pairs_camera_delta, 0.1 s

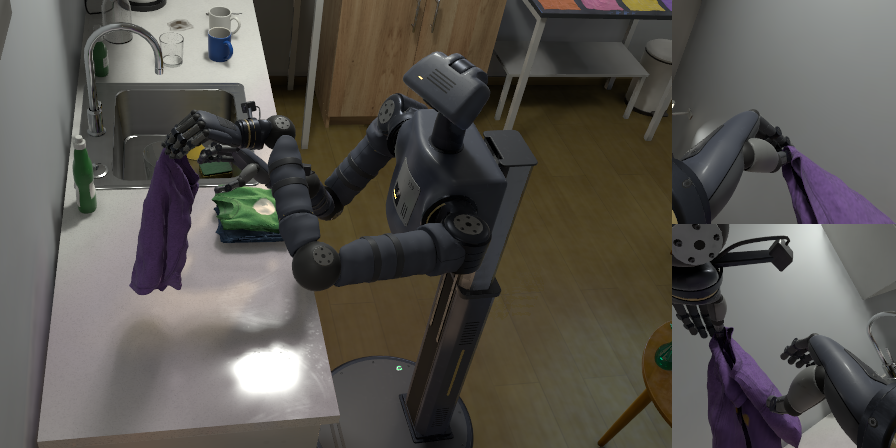R -273 -112 1739, -82 39 -42, -44 -90 3, 62, tips 15 9 124, 21 85 125, 4 86 125, -13 86 122, -28 88 109. L -330 -155 1571, -85 52 3, 36 55 75, 0, tips 16 -40 125, 22 -53 126, 3 -48 126, -13 -47 122, -27 -49 110. Base. Camera 1434, 11 -74 -66

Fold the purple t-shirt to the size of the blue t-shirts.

R: position x=+0 y=-2 z=-8 rotation rx=-4.3 ry=+0.6 rz=+1.3 grip=+1 thumb thumb_x=+0 thumb_y=+0 thumb_z=+0 index index_x=+0 index_y=-1 index_z=+0 middle middle_x=+0 middle_y=+0 middle_z=+0 ring ring_x=+0 ring_y=+0 ring_z=+0 little little_x=+0 little_y=-1 little_z=+0 | L: position x=-1 y=-4 z=+2 rotation rx=+0.3 ry=-1.6 rz=-1.4 thumb thumb_x=+2 thumb_y=-26 thumb_z=-11 index index_x=-3 index_y=+15 index_z=-6 middle middle_x=+1 middle_y=+8 middle_z=-4 ring ring_x=+0 ring_y=+0 ring_z=+0 little little_x=+0 little_y=+0 little_z=+0
